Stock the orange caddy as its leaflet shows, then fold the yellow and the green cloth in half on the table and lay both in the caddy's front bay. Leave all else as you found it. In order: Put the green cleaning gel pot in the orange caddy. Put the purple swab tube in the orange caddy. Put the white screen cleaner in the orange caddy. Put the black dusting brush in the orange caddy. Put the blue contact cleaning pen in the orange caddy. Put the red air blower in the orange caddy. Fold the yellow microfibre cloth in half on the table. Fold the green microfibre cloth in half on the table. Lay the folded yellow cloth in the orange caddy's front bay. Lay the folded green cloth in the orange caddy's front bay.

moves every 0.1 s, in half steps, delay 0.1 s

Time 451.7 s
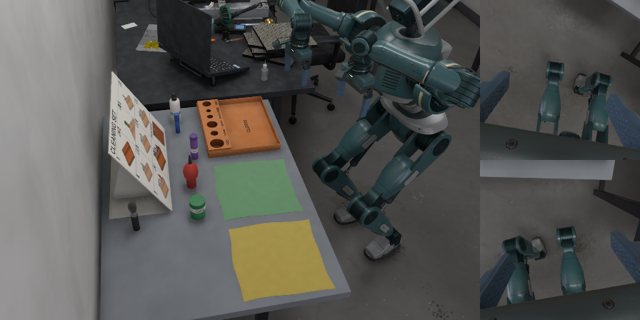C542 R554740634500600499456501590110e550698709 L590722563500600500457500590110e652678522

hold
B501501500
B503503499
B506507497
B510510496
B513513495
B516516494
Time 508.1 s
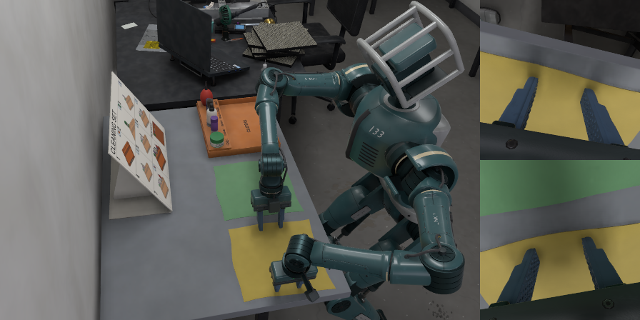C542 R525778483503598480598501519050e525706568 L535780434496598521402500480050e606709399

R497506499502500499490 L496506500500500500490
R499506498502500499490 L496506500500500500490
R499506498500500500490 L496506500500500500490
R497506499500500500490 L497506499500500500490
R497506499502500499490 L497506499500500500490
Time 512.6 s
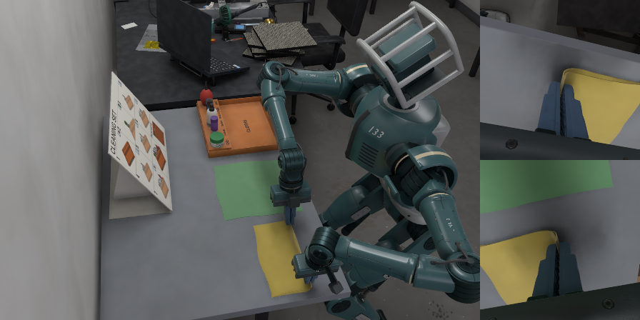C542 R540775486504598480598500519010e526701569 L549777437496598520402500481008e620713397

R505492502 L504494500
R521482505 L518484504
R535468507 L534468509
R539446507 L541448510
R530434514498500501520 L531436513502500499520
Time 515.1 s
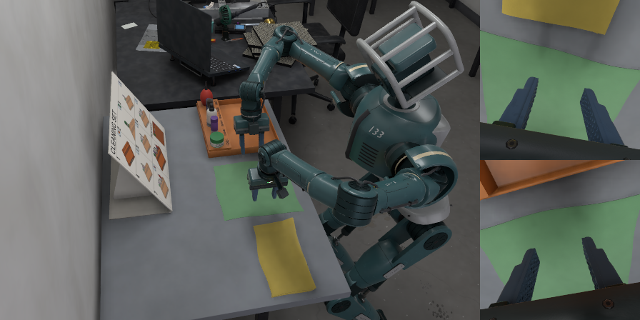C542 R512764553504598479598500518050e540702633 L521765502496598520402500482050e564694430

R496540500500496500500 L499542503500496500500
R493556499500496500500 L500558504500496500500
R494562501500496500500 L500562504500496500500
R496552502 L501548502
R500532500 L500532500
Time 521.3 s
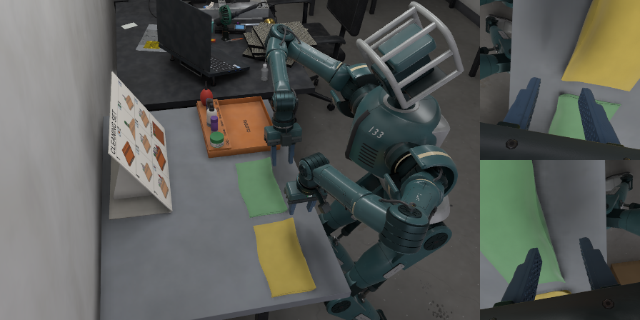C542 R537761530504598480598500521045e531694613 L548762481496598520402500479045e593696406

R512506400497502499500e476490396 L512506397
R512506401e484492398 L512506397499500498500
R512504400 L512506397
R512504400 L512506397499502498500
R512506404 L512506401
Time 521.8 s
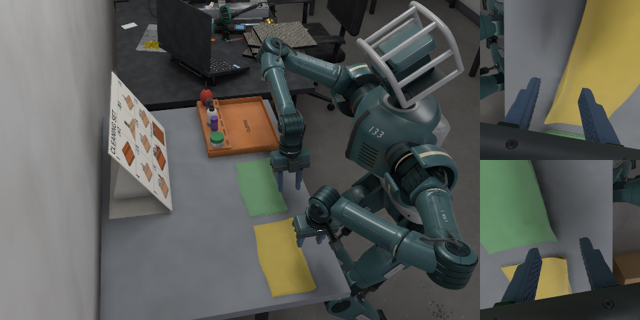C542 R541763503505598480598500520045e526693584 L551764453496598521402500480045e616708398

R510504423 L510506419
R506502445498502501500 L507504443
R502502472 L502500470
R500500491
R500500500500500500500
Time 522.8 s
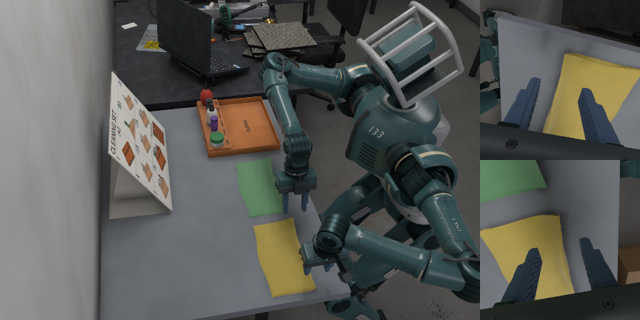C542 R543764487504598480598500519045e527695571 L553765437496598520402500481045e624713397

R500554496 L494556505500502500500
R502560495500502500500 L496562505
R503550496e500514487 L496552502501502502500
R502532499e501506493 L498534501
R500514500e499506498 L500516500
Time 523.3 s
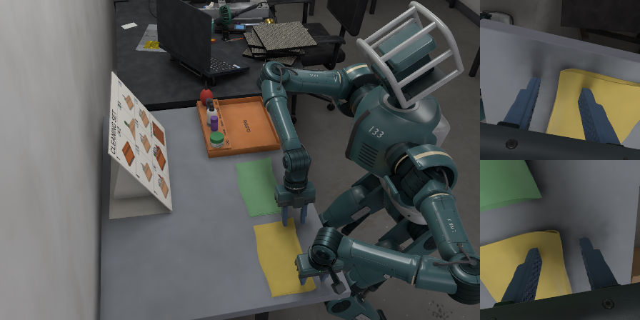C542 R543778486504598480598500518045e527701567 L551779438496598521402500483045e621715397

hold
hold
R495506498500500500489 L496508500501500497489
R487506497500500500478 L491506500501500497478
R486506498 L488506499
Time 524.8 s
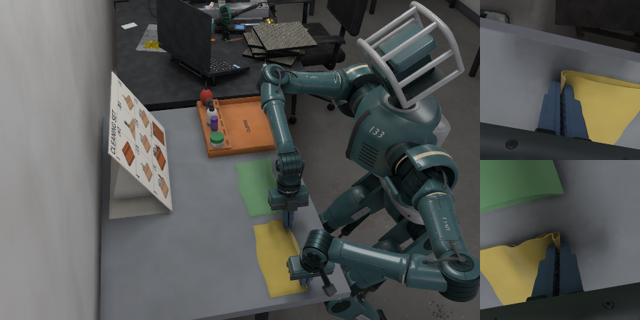C542 R538778484504598479598499518003e526703567 L546779438496598521402500482002e616713397

hold
R490494498 L493494499
R486470498 L487470497
R480440497 L483440497
R477416498 L479416498
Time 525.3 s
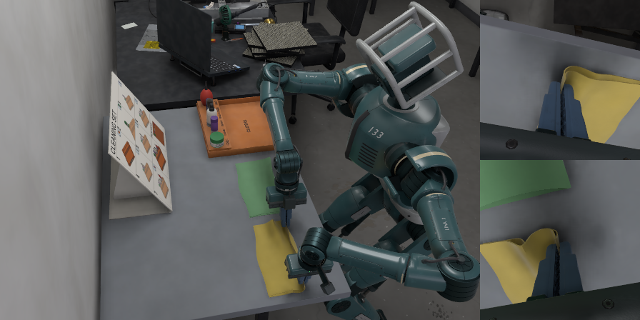C542 R536772484504598479598500518003e526700568 L544773437496598520402500482002e615712397

R471404497 L473404496
R470402493 L470400495e473462509
R465400498 L468400499e471454513
R463402508 L463402508
R461420529 L462420531
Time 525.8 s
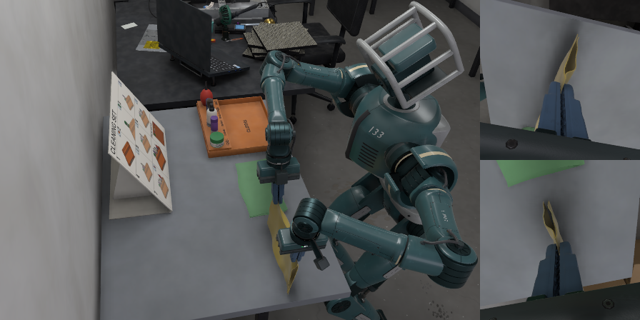C542 R527745484504598479598500518003e529691571 L535746437496598520402500482002e607701400

R460452563 L463452564
R460480588 L465480590
R463496600e495498590 L466494601e440468533
R466500601 L467500602e439468538
R466500601 L469500601501498502500e439470543
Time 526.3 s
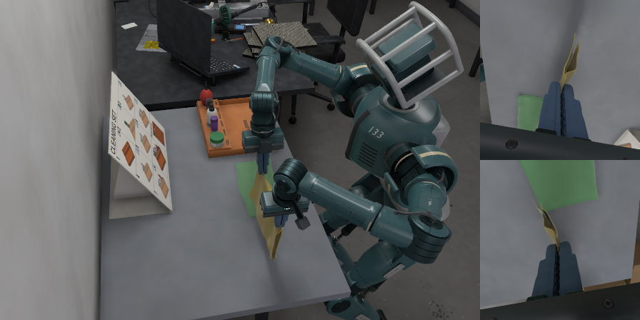C542 R517738506504598479598500518003e528689592 L526739460497598520402500482002e591692409

R466502601 L469502601e437474548
R466502601502498499500 L467500602e435478553
R465502603 L467500602e436480560
R464500601 L469500601e439482565
R466500601 L469500601e442484570
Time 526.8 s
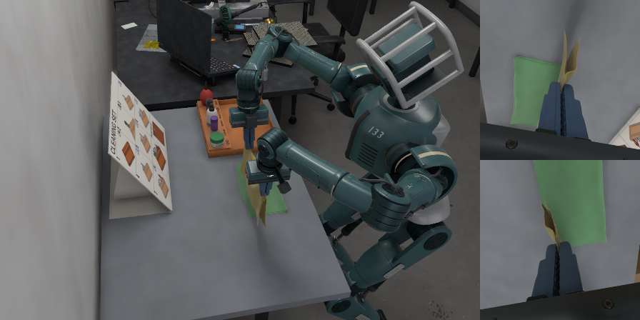C542 R507738534504598479598500519003e532693616 L517740488497598520402500482002e574686425

R466500601 L469500601501498502500
R466502601 L467500602
R466502601 L469500601
R464500601502498499500 L469500601
R466500601e529512544 L470500599
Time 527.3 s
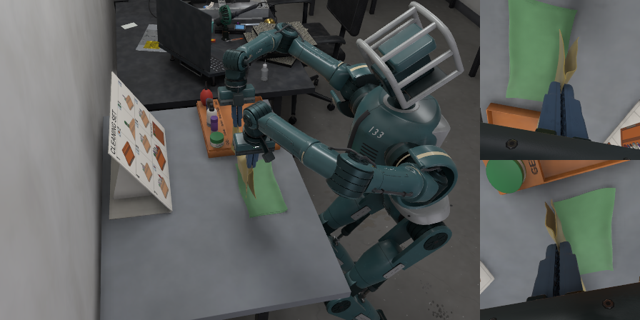C542 R497738562504598479598500519003e540699632 L509739516496598520402500481002e559684447

R470500590 L471500589
R476500571 L478500572
R485500546 L485500546
R492500520 L492500520
L497500504500498500500
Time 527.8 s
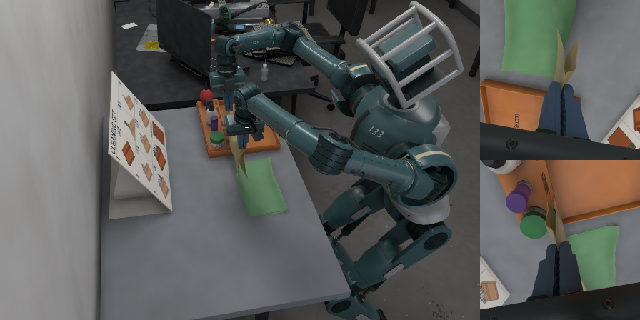C542 R492738578504598479598500520003e545701638 L504740532496598520402500481002e554686463

hold
L502500499500500500500
hold
hold
hold
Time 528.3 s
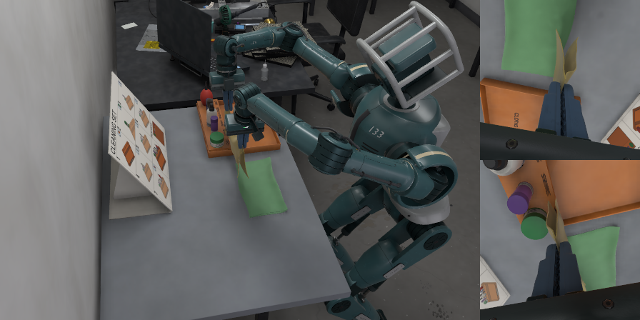C542 R492738578504598479598500520003e545701638 L504740532496598520402500480002e554686463

hold
B500499500
B499496500
R501500502 B497490500
B495484500
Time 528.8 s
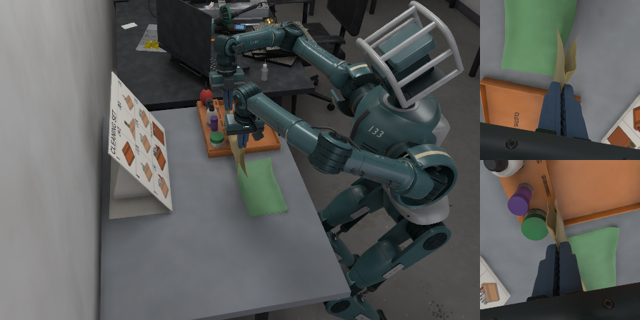C542 R492738580504598480598500520003e545701640 L504740534496598521402500480002e554686465

B494479500
B493475500
B491471500
B490468500
B490466500
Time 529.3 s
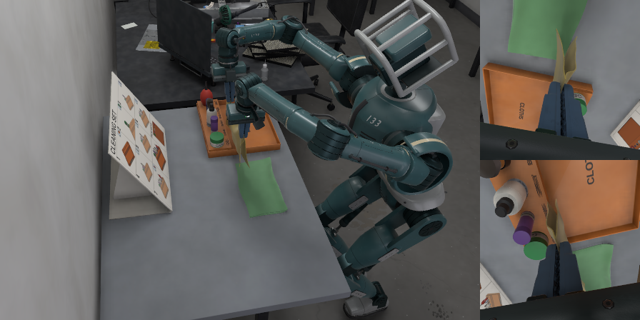C542 R493738595504598480598500520003e546701655 L505740549496598520402500480002e555686480

B490465500
B489464500
B489464500
B490466500
B490468500
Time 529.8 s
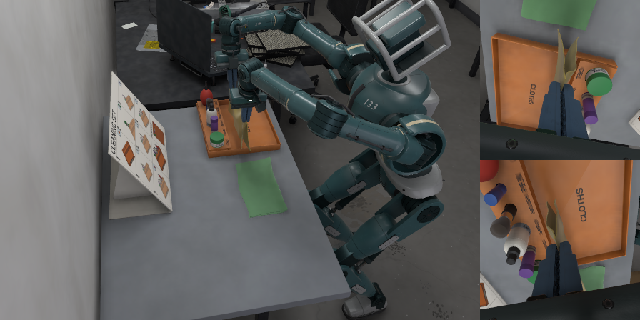C542 R495738615504598479598500520003e548701676 L507740569496598520402500480002e557686500

B491471500
L500498500 B492474500
B494479500
B495484500
B497489500
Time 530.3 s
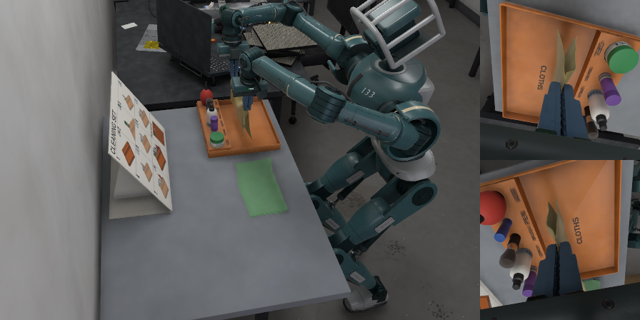C542 R496738629504598479598500520003e549701689 L508740583496598520402500480002e558686514

B498494500
hold
hold
hold
hold
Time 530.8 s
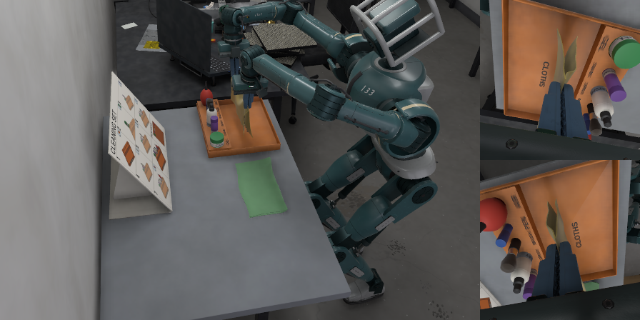C542 R496738630504598479598500520003e549701691 L508739584496598520402500480002e558686515

hold
R482508496 L480508497
R462518492 L462516492
R451526492500498500500 L451524492500498500500
R454528494 L453526492
R473538496 L472538494
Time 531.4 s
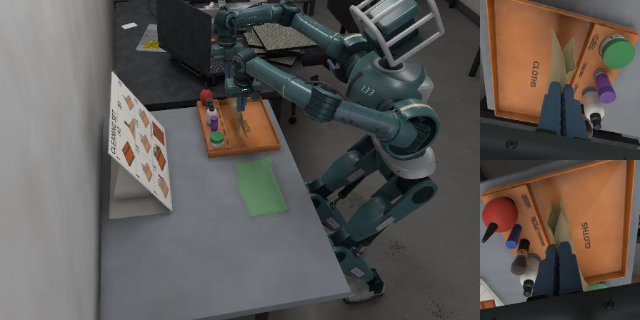C542 R488742629504598479598500520003e544703685 L500743583496598520402500480002e555691519

R495550498 L493550499
R518556504 L515556503
R533556508 L530556507
R543550509 L542552508
R548546511 L547548508
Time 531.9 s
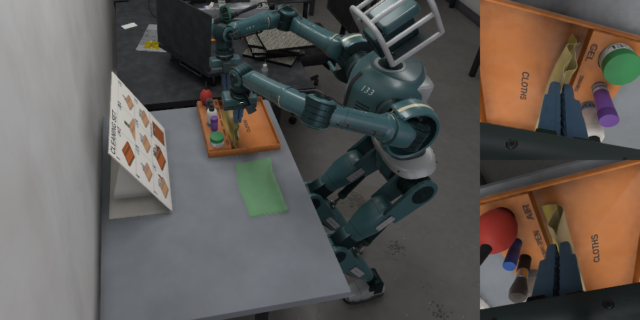C542 R491756630504598479598500520003e547708691 L503757584495598520402500480002e554695515

R550544510 L550546510
R550546510e528510528 L548546511
R550544510 L548546511e502496495
R550542510 L548544511
R546540510 L545540508
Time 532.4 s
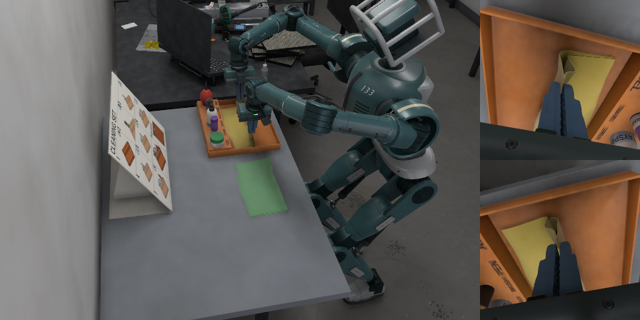C542 R504768633504598479598500520003e556712699 L516770586496598520402500480002e555695512

R536534509 L537534506
R520518503 L520520503
R507506501 L505506502
hold
hold
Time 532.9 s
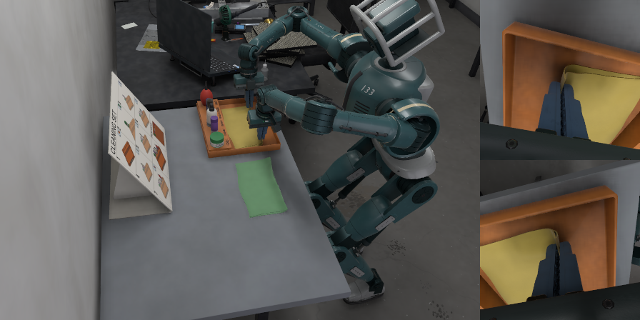C542 R511775634504598479598500520003e559714702 L522776588496598521402500480002e555696512

hold
hold
L503500501
hold
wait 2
R500498500500500500523 L500498500500498500524
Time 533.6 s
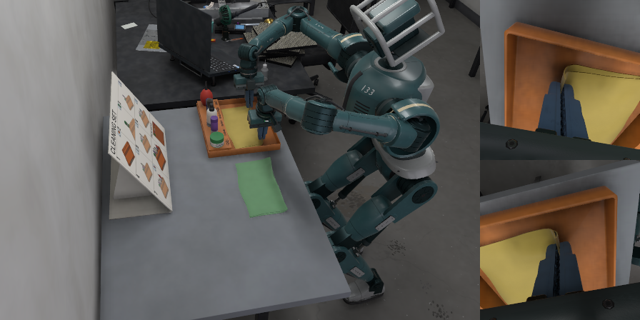C542 R511774634504598479598500520003e559714702 L523776588496598521402500480002e555696512

hold
R500496500 L500496500
R503494501 L503494501
R515480503 L515480503
R525462505 L528460506
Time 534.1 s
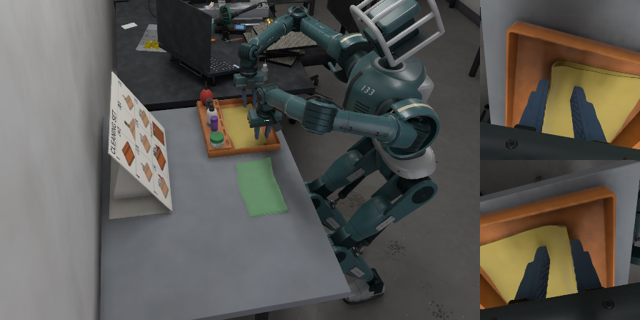C542 R512773634504598479598500520026e560714702 L523774588496598521402500479026e555694512

R524440503 L527436504
R519428497500500500519 L520424494500500500519
R516442465 L516442460
R514466430 L514470423
R511488407e445474454 L513494403
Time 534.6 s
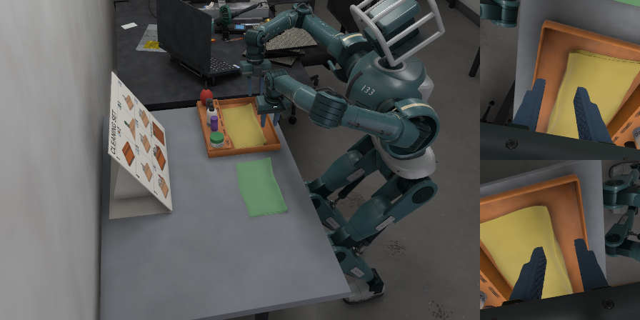C542 R517758630504598479598500520043e558710701 L529759583495598521402500479043e561686502

R513504403500498500500e443476446 L513506399e540500416
R514510405e443482442 L514510401
R514510405e445484436 L514508401
R513508403 L513508399
R513508403 L513510399
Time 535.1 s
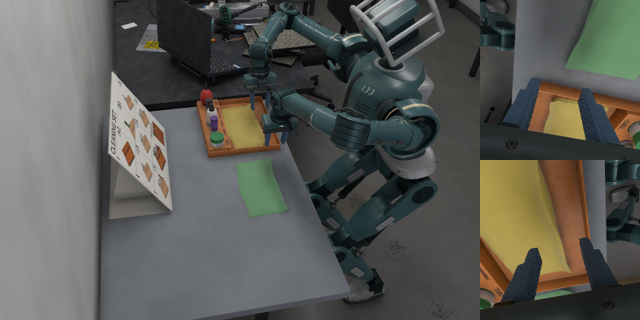C542 R521759603505598480598500521045e542704684 L533760555495598521402500479045e574688479

R513508403 L514510401
R513508403 L514510401
R513508403e464488413 L516508400499500498500e566520444
R513508403498498501500 L514508401e567520450
R514508405 L514508401e564524458
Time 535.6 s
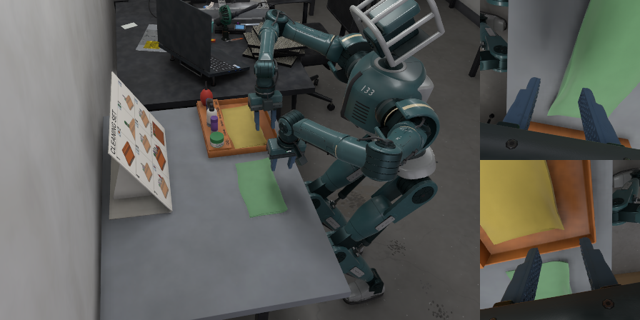C542 R525761577505598480598499521045e531702660 L537763528495598521402500479045e592695462

R514508410 L514510405
R512506427 L512508422
R508506449 L507506444
R502504474 L503502471
L500500491499498498500
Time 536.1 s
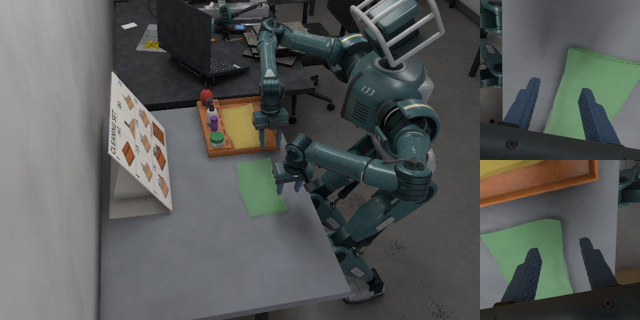C542 R528764557505598480598500522045e528702643 L540765507495598521402500479045e604701455

hold
hold
R501520497500502500500 L497520504500502500500
R503542496500504500500 L494542505498504501500
R504558495500504500500 L491558505498504501500
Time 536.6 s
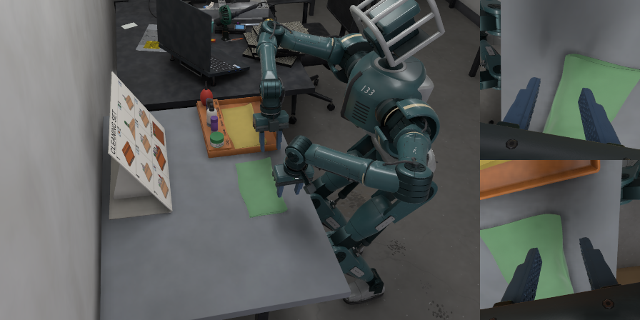C542 R528766557504598480598500521045e528704643 L539768507496598520402500479045e602702455

R504560495500504500500 L491562505500504500500
R503550496 L495552503e484510504
R500534500 L498534501e492504502
R501516502 L500516500
hold
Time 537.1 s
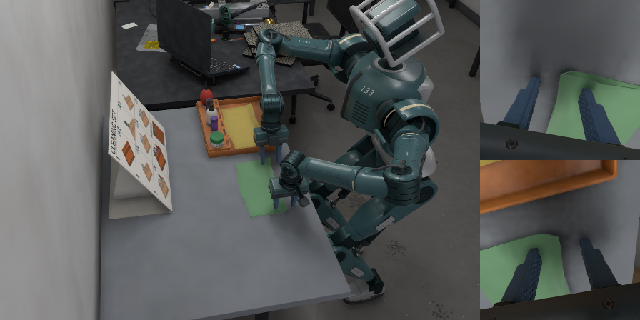C542 R529778556504598480598500519045e527710641 L538780508496598520402500481045e599704456

R500506500
hold
R500506500501500497489 L500506500502500499489
R496506500 L496506500
R490506498501500497480 L491506500501500497481
R492506497 L491506500
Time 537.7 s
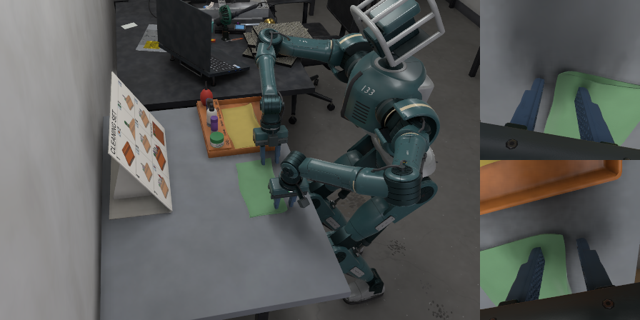C542 R528778556503598479598501518030e527710641 L536780508495598520402499481030e598704456

R492506497502500499486 L491506500501500497486
R489506497 L491506500
R489506497501500497493 L491506500501500497493
R487506497499500498494 L487506500499500498494
R485506497 L486506498500500500500
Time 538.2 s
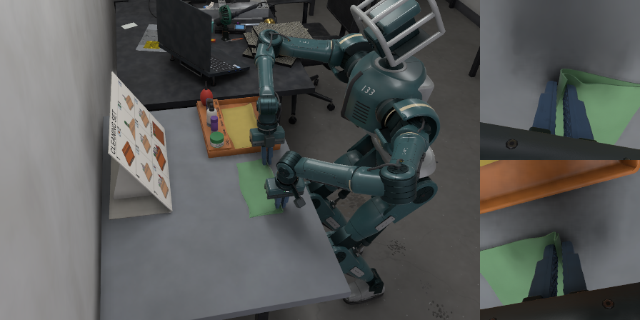C542 R525778555504598480598500518003e527711640 L534780508496598520402500481005e596704457

R487506497 L490506498
hold
hold
hold
R488480499 L489480497
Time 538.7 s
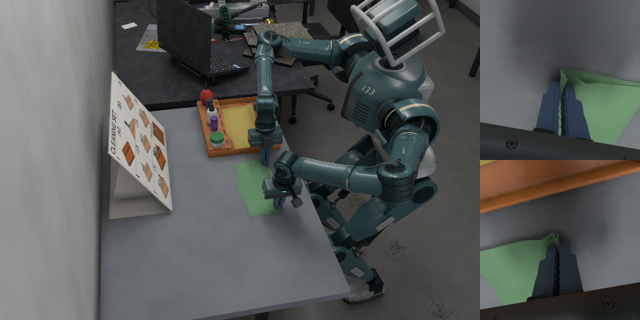C542 R524778555504598479598500518003e527711640 L533780508496598520402500481005e595704457

R480450497 L482450496
R477422494 L479420498500500500495
R475406495e508454494 L476404497e496462513
R470398495e511450490 L470398495e490460516
R467398497 L470398498e488460520
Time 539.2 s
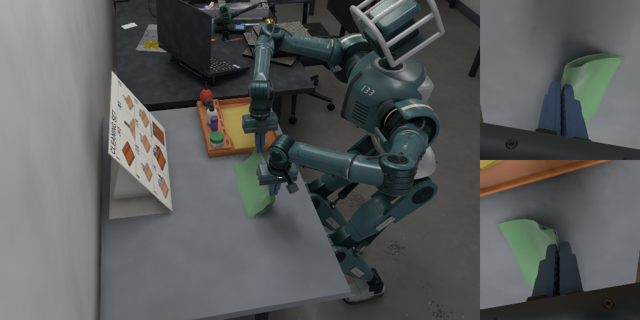C542 R517758553504598479598500518003e529701639 L526759506496598520402500481002e594697460

R464402505 L466400508
R464412521 L465410525
R468442557 L471442558
R474474590502498499500 L478474588
R477492604 L480492605e453476549
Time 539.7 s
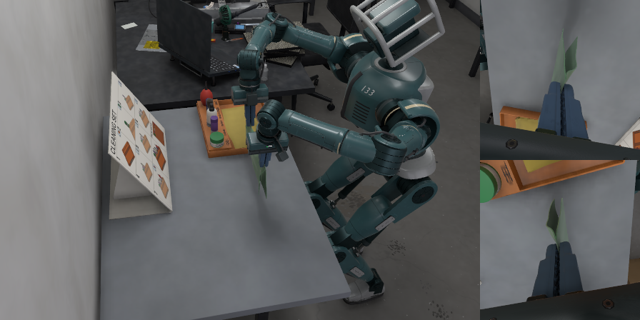C542 R509738565504598480598500519003e531695647 L518740518496598520402500481002e585688469

R480498605 L483500608e451476554
R482502606 L483502608501498502500e453480558
R482502606 L483502608e453486562
R481502607 L483500608e453488567
R481500607 L483498608e454490573
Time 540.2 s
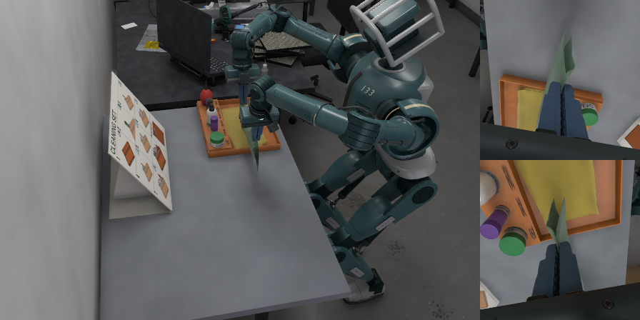C542 R503738594504598479598500519003e536698670 L514740547496598520402500481002e572683486

R481500607502498499500 L485500607e459490577
R482500606 L485500607500498500500
R482500606 L482500606
R482502601 L485500602
R485502584 L488500582
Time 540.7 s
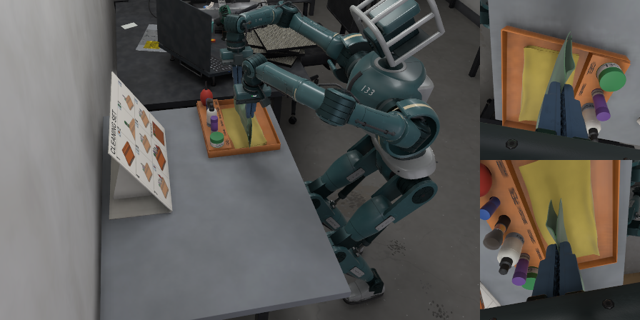C542 R499738620504598480598500520003e544702685 L510740574497598519402501480002e563682505

R491500561e523502527 L491500561
R496498531 L494500532
hold
hold
R499500498
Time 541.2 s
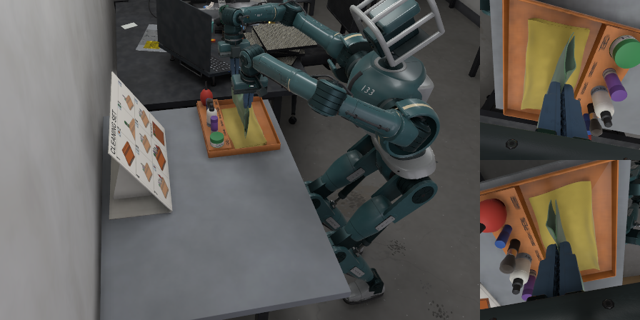C542 R497738631504598480598500520003e549703691 L508740585496598520402500480002e559683517

hold
hold
hold
hold
hold
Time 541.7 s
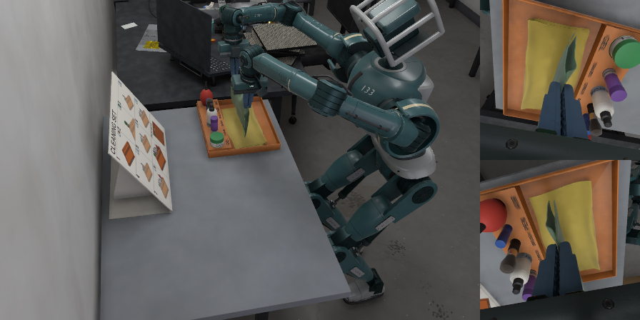C542 R497738631504598480598500520003e549703691 L508740585496598520402500480002e559683517

R482512496 L482512496
R464524491 L464524491
R462538492 L461538491
R475548495500498500500 L474546493501500502500
R500554500 L500552500
